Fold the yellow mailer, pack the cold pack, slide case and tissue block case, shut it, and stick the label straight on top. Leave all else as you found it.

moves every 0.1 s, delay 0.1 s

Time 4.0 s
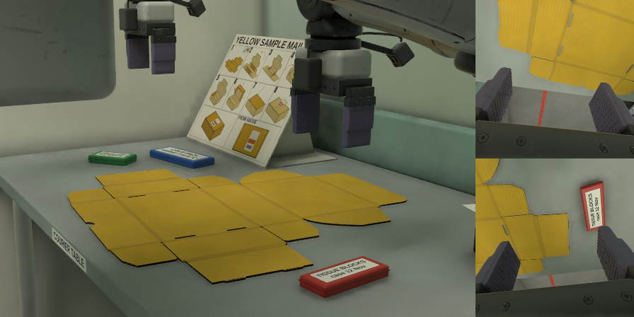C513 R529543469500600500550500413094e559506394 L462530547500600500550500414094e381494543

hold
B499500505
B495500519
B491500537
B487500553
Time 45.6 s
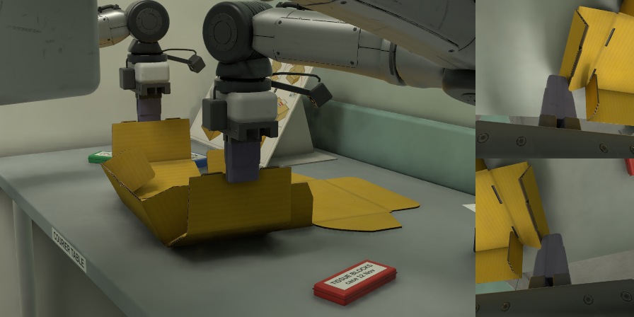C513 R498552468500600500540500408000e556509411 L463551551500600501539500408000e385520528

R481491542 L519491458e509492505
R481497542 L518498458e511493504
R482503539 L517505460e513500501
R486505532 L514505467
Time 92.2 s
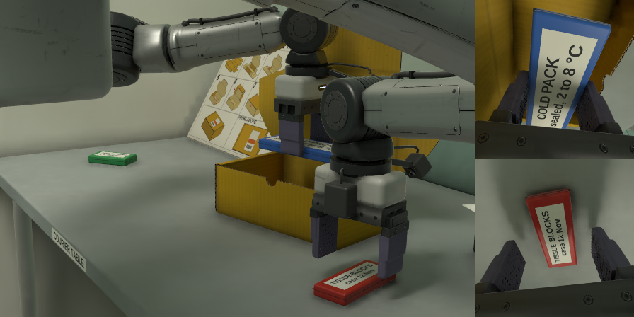C513 R535576443500600500572500431081e565515369 L526556507500600500428500430057e448520531

L499529500
L499539499
L500541500
L500536500
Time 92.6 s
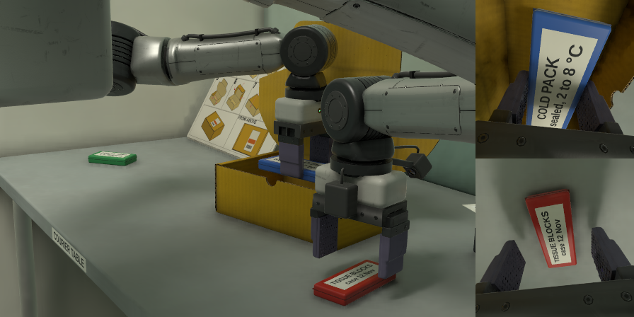C513 R534576443500600500572500431081e565515369 L526571507500600500428500430057e447526528

L500528500
L500520501
L500514501
L500507500
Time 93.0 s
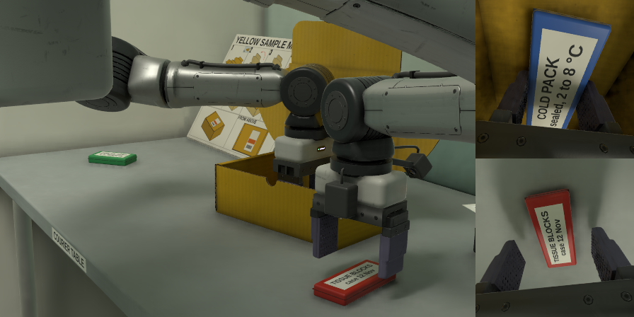C513 R535576443500600500572500431081e565515369 L526580507500600500428500430057e446530526

hold
hold
L500501500500500500529
hold
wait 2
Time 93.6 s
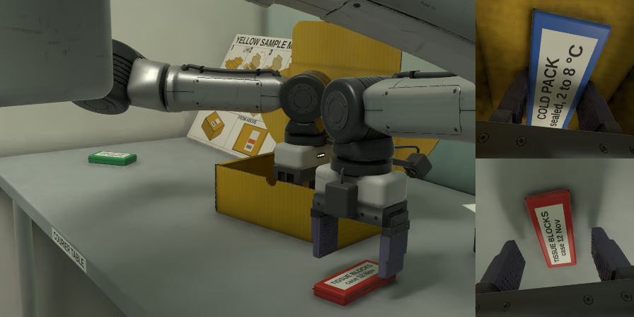C513 R535576443500600500572500431081e565515369 L526581507500600500428500430057e446530526

hold
hold
hold
hold
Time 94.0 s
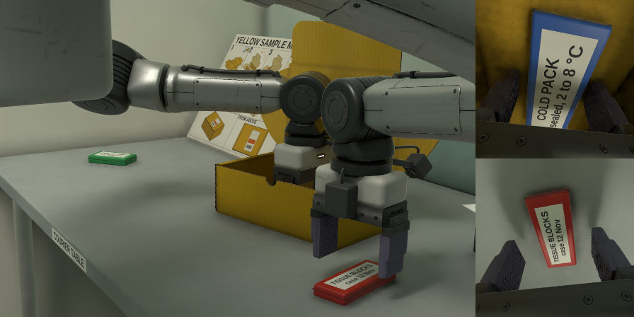C513 R535576443500600500572500431081e565515369 L526581507500600500428500430086e446530526

L500490500
L500474500
L501458501e503481511
L500448501
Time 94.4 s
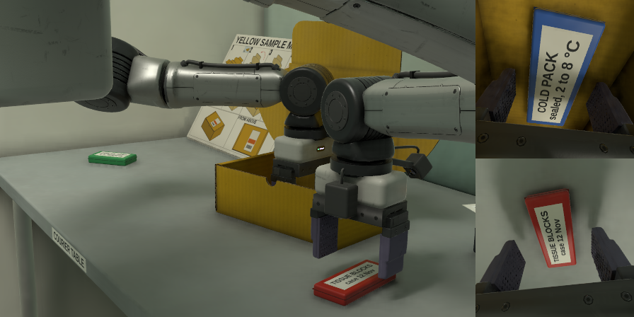C513 R534576443500600500572500431081e565515369 L526572507501600500428500430086e447526529

L494448505500499501500
L483456512500498501500
L471471522500496500500
L460490530500495500500
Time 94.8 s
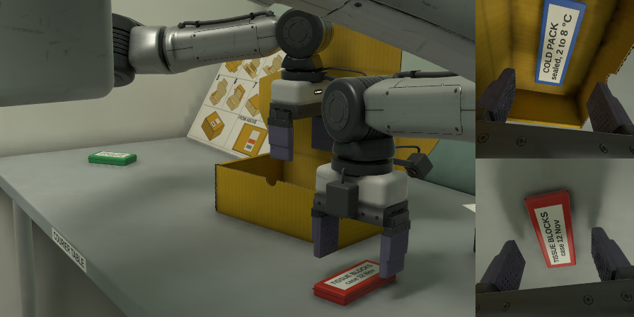C513 R535576443500600500572500431081e565515369 L521554511501600500430500429086e441518535

L455502534500495501500
L454506535499495501500
L455506535499495500500
L455505535500494500500
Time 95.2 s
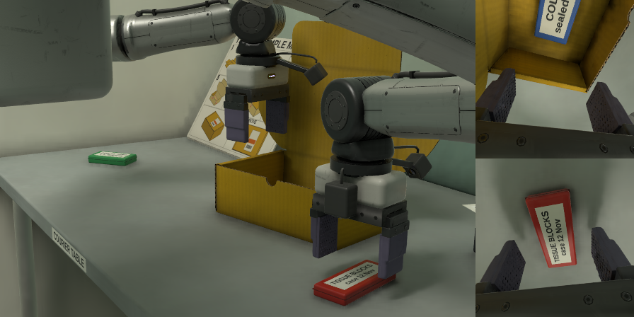C513 R535576443500600500572500431081e565515369 L503554525500600499435500424086e420515541

L456505536500494500500
L457506537500494500500
L458507539500494500500
L460507540500495500500
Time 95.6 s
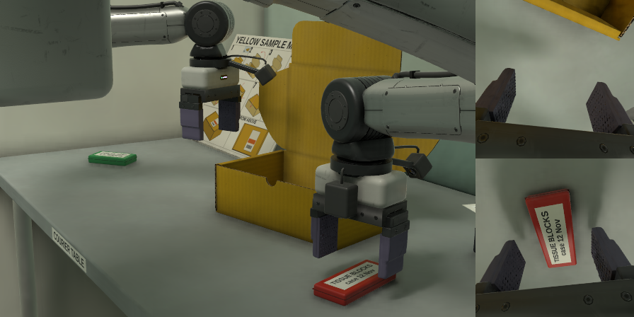C513 R535576443500600500572500431081e565515369 L484556541500600500442500418086e400509543

L461507541500495501500
L462508542500494501500
L464508543501494500500
L465508544501494500500
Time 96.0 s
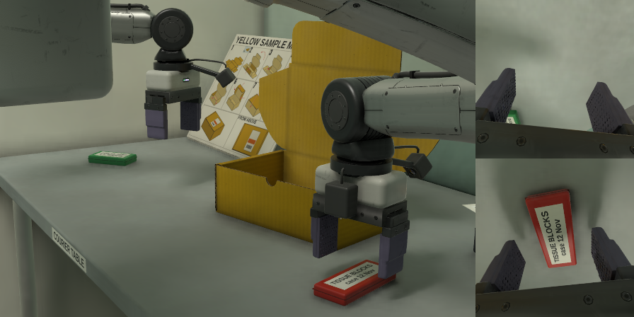C513 R535576443500600500572500431081e565515369 L467560559500600499449499414086e387503542

L465509545500495500500
L466509545500495500500
L466509545500494500500
L466508544501494500500
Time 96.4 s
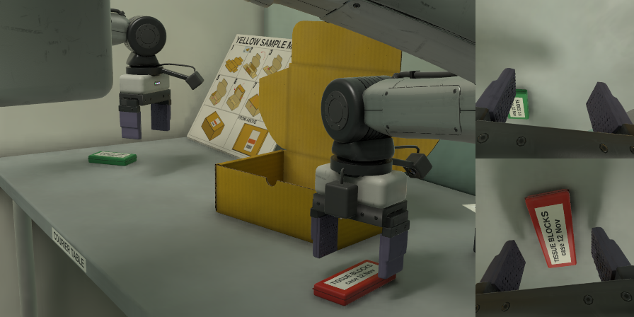C513 R535576443500600500572500431081e565515369 L453564579500600499456499410086e382500541

L466510544501494500500e500498501
L466513544500494500500e506503502
L472518537500495500500e510507502
L482526524e512513500
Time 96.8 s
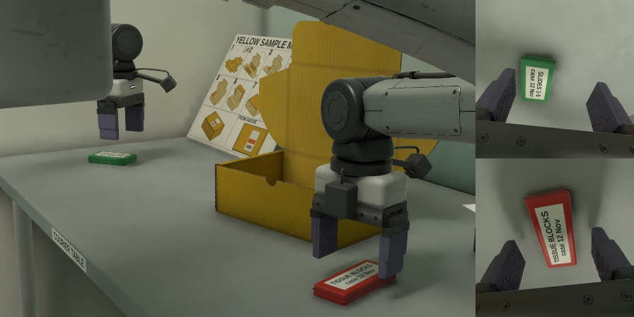C513 R534576443500600500572500431081e565515369 L438568598500600499465499406086e384501542

L491524512
L497513503
hold
hold
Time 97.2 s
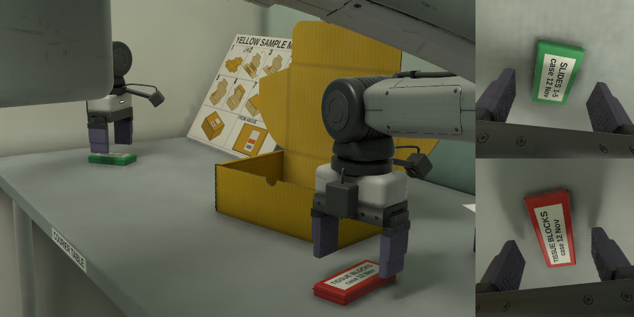C513 R535576443500600500572500431081e565515369 L435576603500600499466499406086e386504542

L501500500
R500504499500500500460 L501505500500500500460
R501512499500500500460 L501512500500501500460
R501515499500500500460 L501515500500501500460
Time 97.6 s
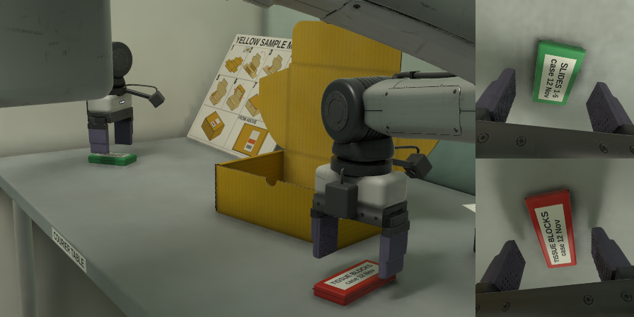C513 R535577443500600500572500431080e564516368 L435577603500600499466500406086e387506542

R500513499500500500460 L501513500
R500508500500500500460 L500508500
R500504500500500500460 L500504500501501500460
R500501500500500500460 L500501500501500500460
